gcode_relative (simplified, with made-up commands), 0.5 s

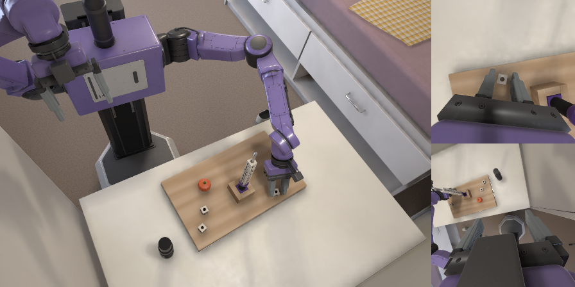R 427 -101 473, 38 10 -92, 2 -99 -10, 94. L 660 370 58, 43 -9 -90, -22 -98 0, 34. Base. Camera 895 -52 1042, -42 27 -87, 41 91 8

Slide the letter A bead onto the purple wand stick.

T2 G91 G1 X0.4 Y0.0 Z-9.2
